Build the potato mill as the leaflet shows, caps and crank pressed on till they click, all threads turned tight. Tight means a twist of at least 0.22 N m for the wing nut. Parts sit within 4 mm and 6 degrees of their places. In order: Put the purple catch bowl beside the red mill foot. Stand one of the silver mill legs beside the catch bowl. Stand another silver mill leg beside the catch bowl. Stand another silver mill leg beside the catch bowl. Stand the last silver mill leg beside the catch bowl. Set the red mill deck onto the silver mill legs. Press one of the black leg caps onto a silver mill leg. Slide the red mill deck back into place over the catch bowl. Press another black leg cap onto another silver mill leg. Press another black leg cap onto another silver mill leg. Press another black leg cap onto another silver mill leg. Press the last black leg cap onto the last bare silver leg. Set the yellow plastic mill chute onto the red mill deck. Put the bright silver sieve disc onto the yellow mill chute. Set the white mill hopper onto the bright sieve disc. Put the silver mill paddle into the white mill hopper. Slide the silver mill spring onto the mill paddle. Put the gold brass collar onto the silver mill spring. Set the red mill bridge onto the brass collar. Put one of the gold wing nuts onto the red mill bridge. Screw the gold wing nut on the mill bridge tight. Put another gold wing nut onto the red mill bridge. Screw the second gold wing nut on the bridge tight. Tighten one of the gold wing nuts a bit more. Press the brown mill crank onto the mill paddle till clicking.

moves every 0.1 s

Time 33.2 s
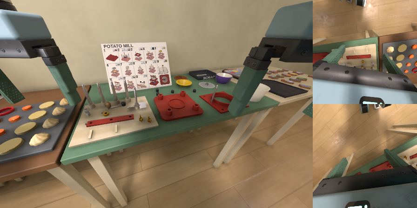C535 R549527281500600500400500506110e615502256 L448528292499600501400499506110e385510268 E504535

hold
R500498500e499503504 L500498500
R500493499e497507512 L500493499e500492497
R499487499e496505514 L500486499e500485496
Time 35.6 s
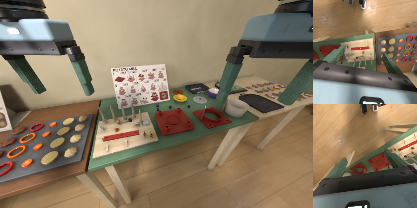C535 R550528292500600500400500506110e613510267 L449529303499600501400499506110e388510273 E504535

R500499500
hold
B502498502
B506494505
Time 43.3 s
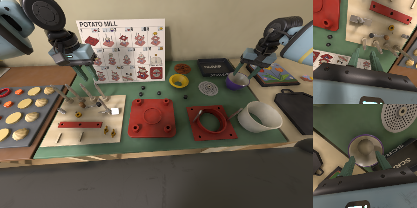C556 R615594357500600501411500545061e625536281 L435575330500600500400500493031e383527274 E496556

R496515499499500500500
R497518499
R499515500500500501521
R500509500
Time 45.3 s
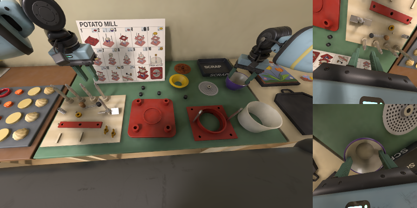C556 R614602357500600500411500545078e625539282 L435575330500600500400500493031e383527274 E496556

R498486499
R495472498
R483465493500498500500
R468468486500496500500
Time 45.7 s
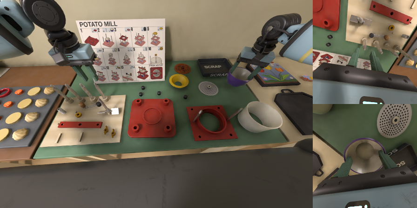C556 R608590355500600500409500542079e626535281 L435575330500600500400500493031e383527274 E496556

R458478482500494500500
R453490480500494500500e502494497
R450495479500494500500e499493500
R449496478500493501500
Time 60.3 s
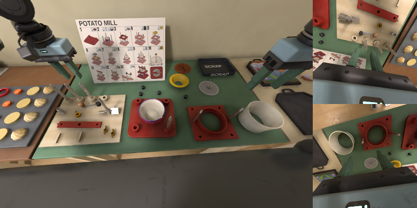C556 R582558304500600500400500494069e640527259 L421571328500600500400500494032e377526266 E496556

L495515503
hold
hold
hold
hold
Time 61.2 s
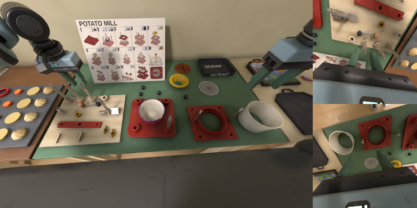C556 R582559304500600500400500494069e640527259 L421583328500600500400500494032e375531266 E496556

L500535500
L500523501
L500512500
hold
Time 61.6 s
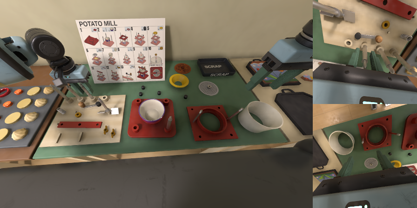C556 R582559304500600500400500494069e640527259 L421594328500600500400500494032e375536267 E496556

hold
L500500500500500500468
hold
hold
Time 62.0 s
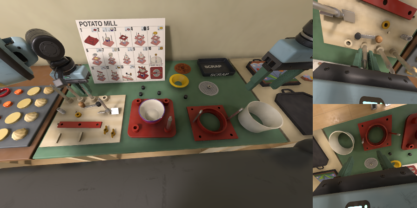C556 R582559304500600500400500494069e640527259 L421594328500600500400500494013e375536267 E496556

hold
hold
hold
L502486500
L504472500
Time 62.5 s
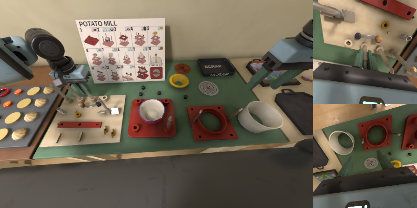C556 R582559304500600500400500494069e640527259 L421592328500600500400500494013e375535266 E496556

R501500500 L514462499e507482507
L527459498499500499500
L539469498
L549481498
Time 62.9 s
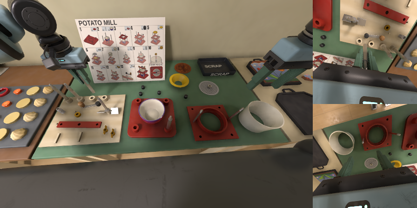C556 R582558304500600500400500494069e640527259 L432576328500600500400500494013e380527271 E496556

L553492497
L554495497e529491523
L554497497e532492523
L553497497e534493522
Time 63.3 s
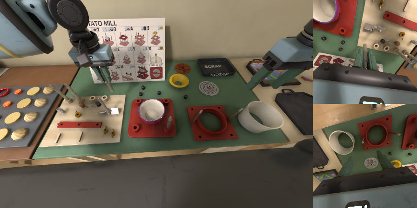C556 R582559304500600500400500494069e640527259 L455574327500600500400500494013e393525282 E496556

L554498496
L554496497
L553497497
L553496497e544493515
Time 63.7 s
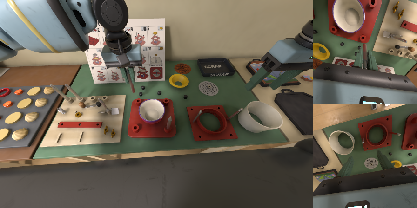C556 R582559304500600500400500494069e640527259 L479573326500600500400500494013e411524291 E496556

L553497497
L553497497
L553500497
L549507498
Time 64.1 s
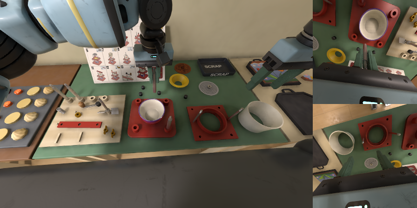C556 R582559304500600500400500494069e640527259 L503572324500600500400500494013e431522296 E496556

L536518498e534507504
L522527499e519510502
L509526500
L502519500
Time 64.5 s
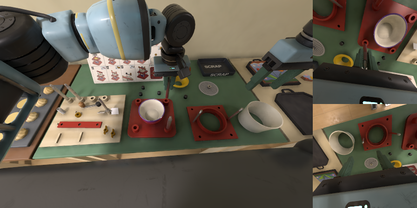C556 R582559304500600500400500494069e640527259 L514582324500600500400500494013e442526297 E496556

L500510500500500500500
hold
hold
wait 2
L500500499
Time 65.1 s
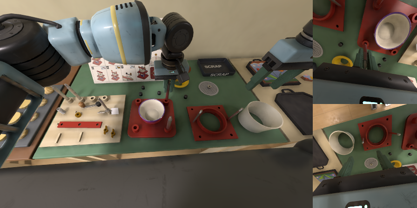C556 R582559304500600500400500494069e640527259 L514584324500600500400500494013e442528297 E496556

L499501497
L499503497
L499504499
L499505501
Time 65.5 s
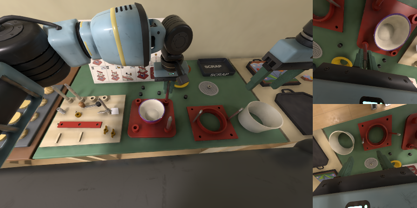C556 R582559304500600500400500494069e640527259 L514586323500600500400500494013e441528297 E496556

L499505501
L500504501
L500505501
L500500500
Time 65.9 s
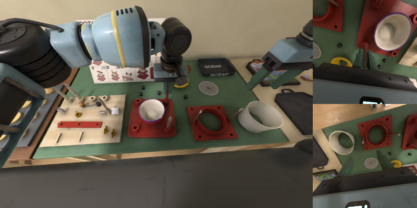C556 R582559304500600500400500494069e640527259 L514587323500600500400500494013e441529298 E496556

hold
L500500501
hold
hold
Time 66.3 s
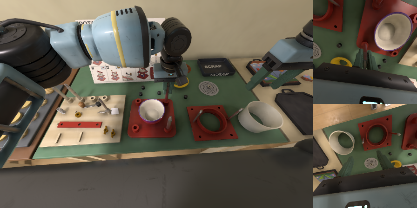C556 R582559304500600500400500494069e640527259 L513587323500600500400500494013e441529297 E496556

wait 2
L500500500
L500501500
L500502500
L500502500
L500502500
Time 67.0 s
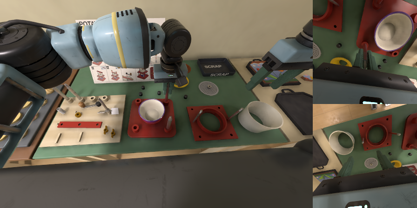C556 R582559304500600500400500494069e640527259 L513588323500600500400500494013e441530297 E496556

L500502500
L500502500
L500502500
hold
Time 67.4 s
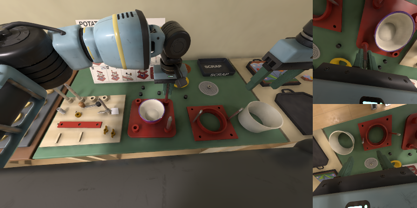C556 R582559304500600500400500494069e640527259 L513589323500600500400500494013e441530297 E496556

L500501500
L500502500
L500503500
L500502500
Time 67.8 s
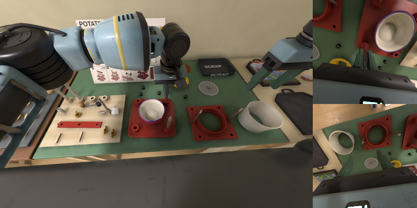C556 R582559304500600500400500494069e640527259 L513590324500600500400500494013e441531297 E496556

L500502500
L500502500
L500502500
L500502500
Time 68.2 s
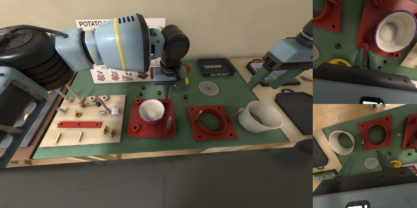C556 R582559304500600500400500494069e640527259 L513591324500600500400500494013e441532297 E496556

L500502499
L500502499
L500502500
L500502500
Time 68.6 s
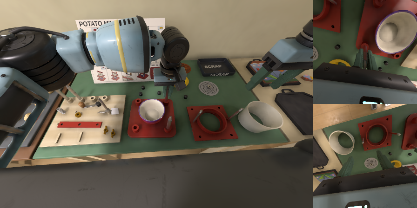C556 R582559304500600500400500494069e640527259 L513592323500600500400500494013e441532298 E496556

L500501500
L500501500
L500502500
L500502500
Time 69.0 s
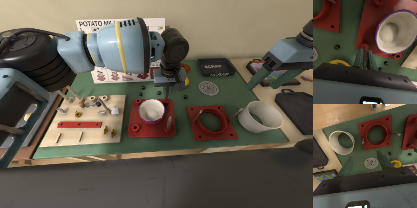C556 R582559304500600500400500494069e640527259 L513593323500600500400500494013e441533298 E496556

L500502500
L500502500
L500502500
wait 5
L500502499
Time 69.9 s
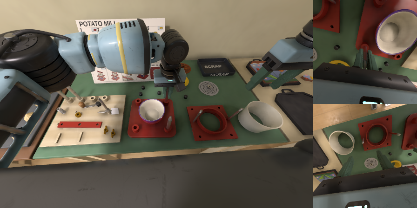C556 R582559304500600500400500494069e640527259 L514593324500600500400500494013e441533298 E496556

hold
L499502500
L498502501
L499502501
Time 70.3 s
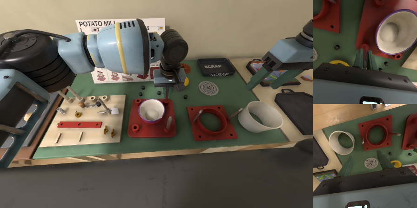C556 R582559304500600500400500494069e640527259 L513593324501600500400501494013e441533298 E496556

L500502501
hold
L501502502
L501502501
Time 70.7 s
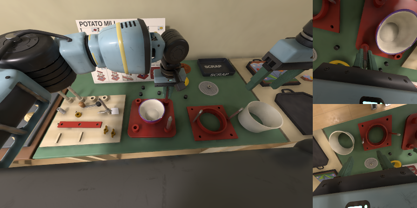C556 R582559304500600500400500494069e640527259 L514593324500600499400500494013e442533298 E496556

L501501500
L502502500
L502502499
L501502498
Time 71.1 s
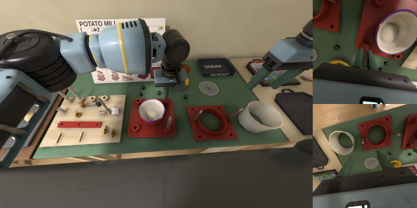C556 R582559304500600500400500494069e640527259 L514593324499600500400499493013e442533298 E496556

hold
L500501498
hold
L499502497
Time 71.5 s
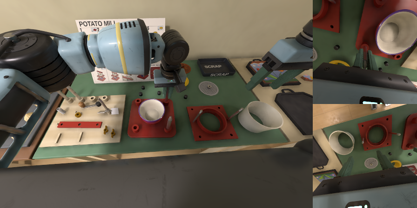C556 R582559304500600500400500494069e640527259 L514593323500600501400500494013e441533298 E496556

L499502498
L498502498
L498502499
L497502499
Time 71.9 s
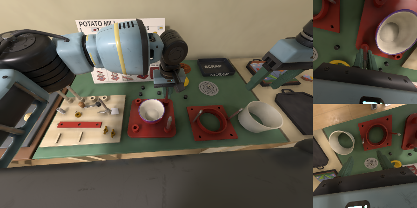C556 R582559304500600500400500494069e640527259 L513593323501600501400501494013e440533298 E496556

L497502500
L497502501
hold
L498502502
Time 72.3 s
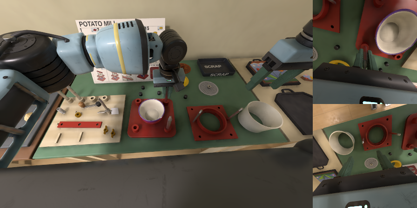C556 R582559304500600500400500494069e640527259 L513593324501600500400501494013e440534298 E496556

L498502503
hold
L499502503
L500502503
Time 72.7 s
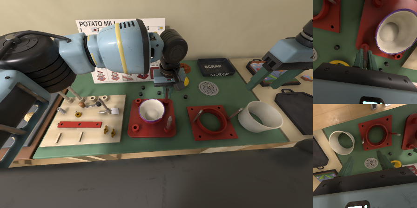C556 R582559304500600500400500494069e640527259 L513593324500600499400500494013e441534298 E496556

L501502504
hold
L501502503
L502502502
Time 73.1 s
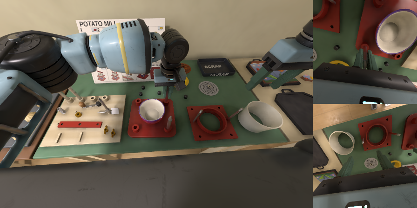C556 R582559304500600500400500494069e640527259 L514593324500600499400499494013e442534298 E496556

L501502501
L501501500
L500501499
hold
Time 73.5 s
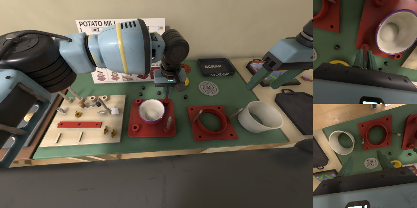C556 R582559304500600500400500494069e640527259 L514593323500600500400500494013e442533298 E496556

L500502499
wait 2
L501501499
L501502498
L501502497
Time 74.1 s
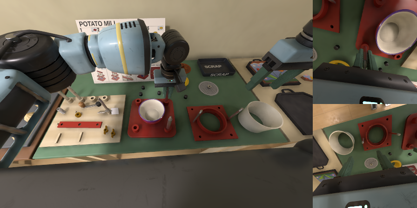C556 R582559304500600500400500494069e640527259 L514593323500600501400500494013e441533298 E496556

L501501496
L500501496
L500502495
hold
